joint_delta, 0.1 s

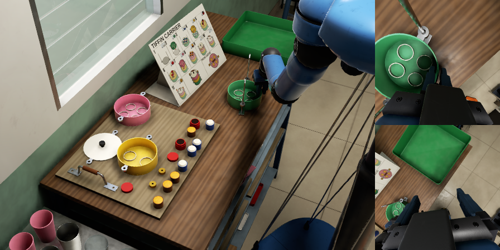R joints 20 18 115 0 -108 0, 547 -386 1149, 40 -15 -91, -34 -94 0, 94. L joints -39 28 54 -2 -68 8, 530 -133 898, 22 -13 -97, -51 -86 0, 16. Torso joints 832. Base. Camera -475 1077 2122, 57 -46 -68, -62 -78 0

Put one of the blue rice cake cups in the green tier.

R500500501500499500500 L500493526500481500500 B500500500
